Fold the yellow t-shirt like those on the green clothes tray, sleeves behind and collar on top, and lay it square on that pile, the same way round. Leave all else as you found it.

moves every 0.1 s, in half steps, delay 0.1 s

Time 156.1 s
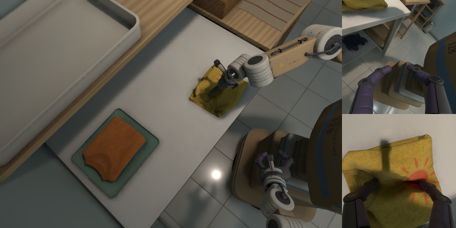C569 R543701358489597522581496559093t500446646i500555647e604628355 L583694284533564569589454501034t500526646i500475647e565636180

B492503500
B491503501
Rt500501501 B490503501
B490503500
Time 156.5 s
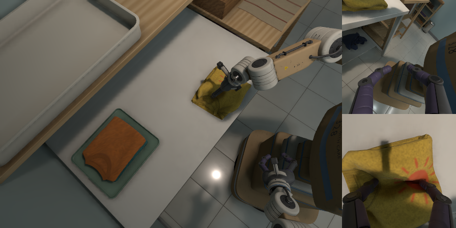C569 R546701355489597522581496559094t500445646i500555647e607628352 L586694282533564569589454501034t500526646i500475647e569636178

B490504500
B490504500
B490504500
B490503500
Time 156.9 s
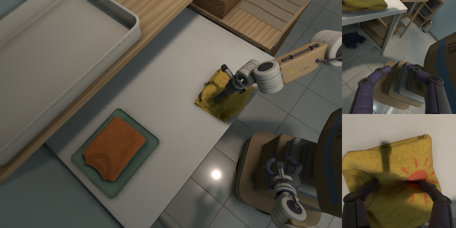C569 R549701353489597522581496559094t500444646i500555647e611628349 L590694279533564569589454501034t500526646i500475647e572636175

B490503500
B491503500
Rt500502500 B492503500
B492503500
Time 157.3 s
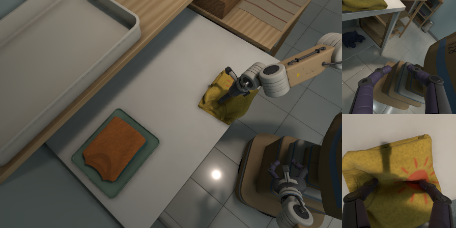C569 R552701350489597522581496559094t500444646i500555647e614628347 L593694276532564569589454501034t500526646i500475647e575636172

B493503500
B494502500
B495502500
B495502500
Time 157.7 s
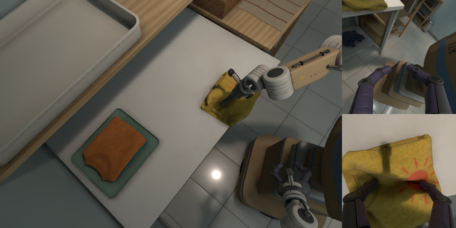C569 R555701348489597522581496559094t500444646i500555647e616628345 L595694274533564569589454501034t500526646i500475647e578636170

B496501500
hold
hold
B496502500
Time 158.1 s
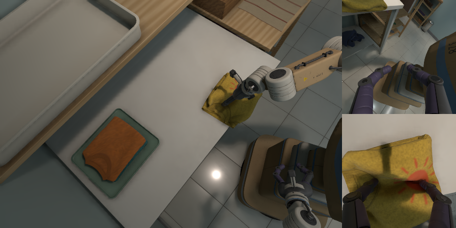C569 R555701347489597522581496559094t500444646i500555647e617628344 L596694274532564569589454501034t500526646i500475647e578636170

B488504500
B483506500
B487504501
hold
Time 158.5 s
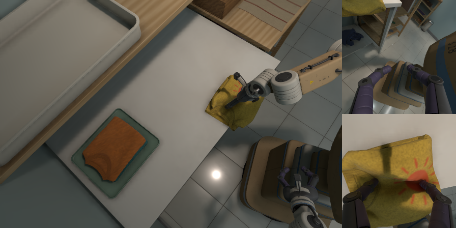C569 R560701343489597522580496559093t500445646i500555647e621628340 L601694269532564569589454501034t500526646i500475647e583636166

R500506506501500498500
hold
hold
R504496499500500500500
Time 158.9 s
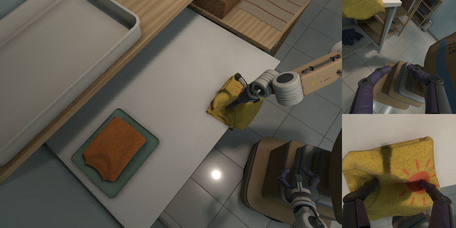C569 R560701343488597522580496559093t500446646i500555647e621628340 L600694270532564569589454501034t500526646i500475647e583636166

hold
Rt500499500
hold
hold
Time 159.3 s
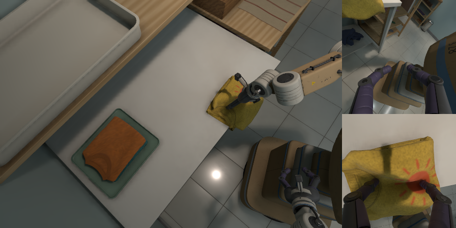C569 R560701343488597522580496559093t500446646i500555647e621628340 L600694270532564569589454501034t500526646i500475647e583636166

Rt500498500
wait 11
Rt500499499
hold
hold
Rt500499500
hold
hold
hold
hold
hold
Rt500500501
hold
hold
hold
hold
hold
hold
hold
hold
Rt500500499
hold
hold
hold
hold
hold
hold
Rt500500501
hold
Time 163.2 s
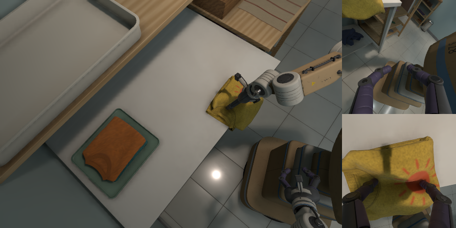C569 R560701343488597522580496559094t500445646i500555647e621628340 L600694270532564569589454501034t500526646i500475647e583636166

hold
hold
hold
hold
hold
hold
hold
hold
Rt500499499
hold
hold
hold
hold
hold
Rt500500501
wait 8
Rt500500499
hold
hold
hold
hold
hold
Rt500500501
hold
hold
hold
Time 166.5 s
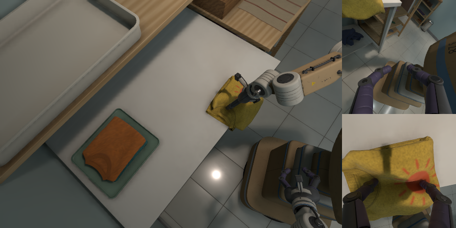C569 R560701343488597522580496559094t500445646i500555647e621628340 L600694270532564569589454501034t500526646i500475647e583636166

hold
hold
hold
hold
hold
hold
hold
hold
Rt500500499
hold
hold
hold
hold
Rt500500501
hold
hold
hold
hold
hold
hold
hold
hold
hold
hold
hold
hold
hold
hold
hold
Rt500500499
hold
hold
hold
hold
Rt500500501
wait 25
Rt500499499
hold
hold
hold
hold
Rt500500501
hold
hold
hold
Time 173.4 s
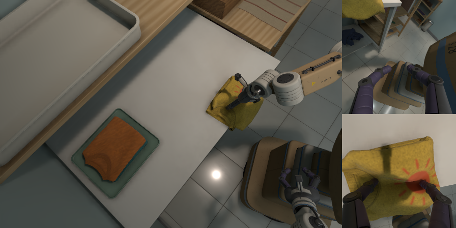C569 R560701343488597522580496559094t500445646i500555647e621628340 L600694270532564569589454501034t500526646i500475647e583636166

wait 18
Rt500500499
hold
hold
hold
hold
Rt500500501
hold
hold
hold
L491502518500496506500t500501500i500499500
L477504535501492513500t500503500i500497500
L471506544501490517500
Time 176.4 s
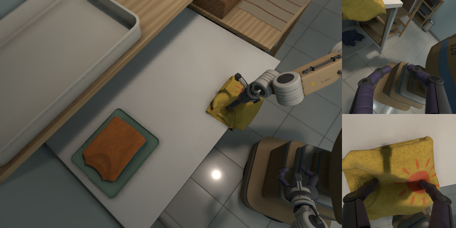C569 R560701343488597522580496559094t500445646i500555647e621628340 L598695273528566570591458503036t500527646i500474647e581634169

L470506546503490520500t500504500i500496500
L470506548502488521500
L470508548502488521500t500503500i500496500
L467508549502488521500t500502500e482486557
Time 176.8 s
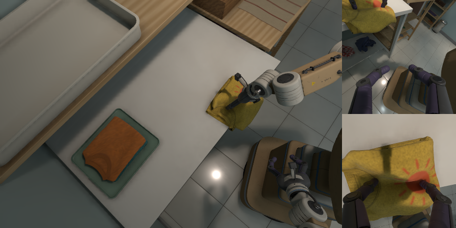C569 R560701343488597522580496559094t500445646i500555647e621628340 L590697283513568573595471510044t500531646i500470647e577632180

L467508549504486522500t500503500i500496500e484486558
L470508548504486522500
L470508546504486524500t500503500i500497500
L474506540502486521500
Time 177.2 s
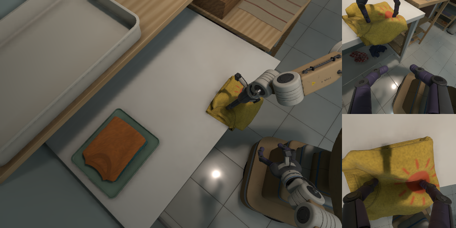C569 R560701343488597522580496559094t500445646i500555647e621628340 L583699294495566575597487519050t500533646i500467647e574629193

L479506538503486520500t500503500i500497500
L483506531505484520500i500498500
L490506522505484518500t500502500i500498500
L493506517506484514500
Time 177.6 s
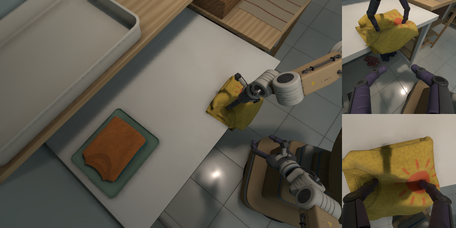C569 R560701343488597522580496559094t500445646i500555647e621628340 L578701300477562575596499529055t500536646i500465647e572628205

L494504513507484510500t500502500i500498500
L495504511510482509500
L497504510511482505500t500502500i500498500
L499504510512482501500i500498500
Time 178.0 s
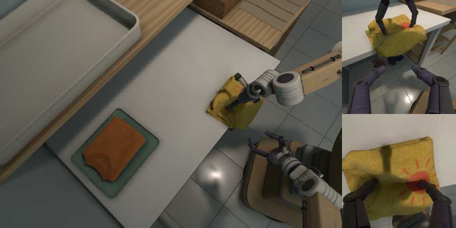C569 R560701343488597522580496559094t500445646i500555647e621628340 L576702303465555575591502541058t500538646i500463647e572628214

L497504512513482499500t500502500i500498500
L497504512513482498500e504508538
L497504510516482494500t500502500i500498500e502510536
L498504508517482490500
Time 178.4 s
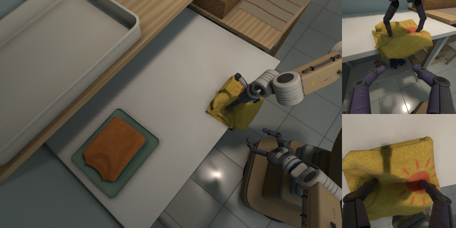C569 R560701343488597522580496559094t500445646i500555647e621628340 L575704305456548576585495553062t500540646i500461647e573630223

L498504508518482488500i500498500
L497504510518482487500t500501500
L499502510521482485500t500502500i500498500
L500502508521480483500e504520530
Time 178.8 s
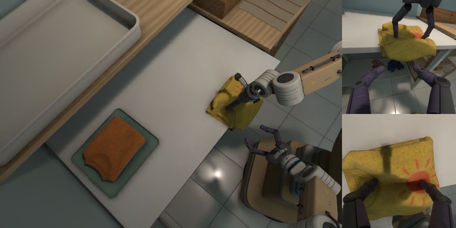C569 R560701343488597522580496559094t500445646i500555647e621628340 L573705307451543576577480561064t500541646i500460647e573632227

Rt500500499 L502504507522480481500e504522530
L500502508524482480500i500499500e496528522
L500502506524482480500t500501500i500499500
L500502506524482480500
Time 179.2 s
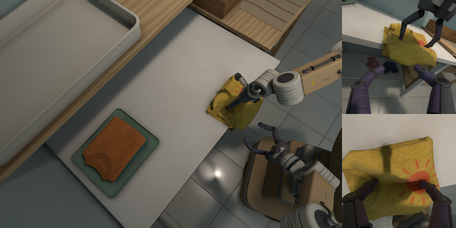C569 R560701343488597521580496560094t500444645i500555647e621628340 L572706309447537576562457565067t500542646i500459647e573640233

Rt500501501 L504498507525480478500t500501500i500498500e478596498
L505502505525480478500e477616479
L503502503526482476500t500501500e486608469
L502502501525482478500e493582475
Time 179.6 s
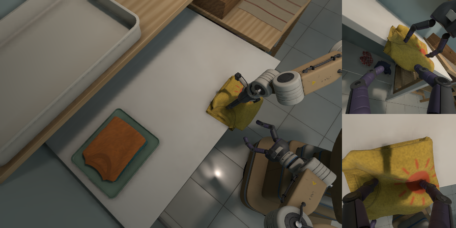C569 R560701343488597522580496559094t500445646i500555647e621628340 L572707310443534575544435563069t500543646i500457647e568662229

L505498504527482479500t500501500
L508498502524482480500
L508498502524484480500
L505498504524484480500
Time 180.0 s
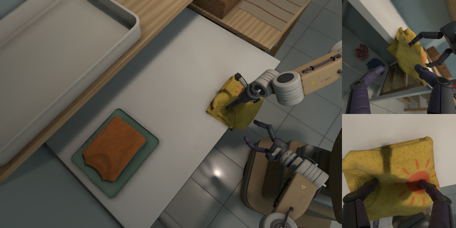C569 R560701343488597521580496559094t500445646i500555647e621628340 L571708311438530572524419554070t500544646i500457647e569674226

L507496506524484480500t500501500i500499500
L507496504523484479500
L506496502522484481500
Rt500499500 L504498501519486483500
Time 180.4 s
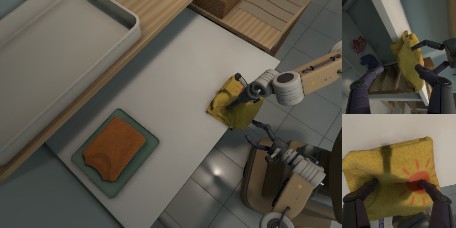C569 R560701343488597521580496559094t500445646i500555647e621628340 L571708312434528569504409541071t500544646i500457647e571681226

L506498502519486485500
L506496502519486485500
L503496503516486486500i500499500
L503496503515486485500
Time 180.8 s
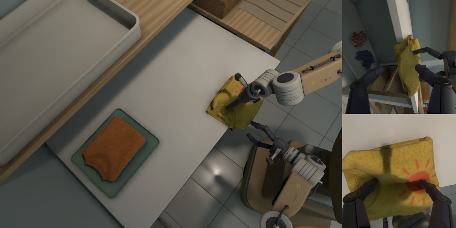C569 R560701343488597522580496559094t500445646i500555647e621628340 L571708312430527566489405528072t500544646i500456647e573685227

L504496501514488487500
L506498502513488489500
L504498501511488491500
hold
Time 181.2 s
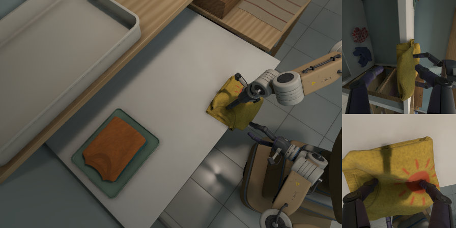C569 R560701343488597522580496559094t500445646i500555647e621628340 L572708312427528562480404518072t500544646i500456647e575689228

L502496499502498499500
hold
hold
hold
L491496510
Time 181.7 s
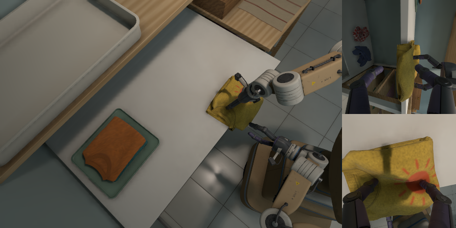C569 R560701343488597521580496559094t500445646i500555647e621628340 L572708312426528561478404516072t500544646i500456647e575690228

L477496521
L468496531
L463498535
L459496534
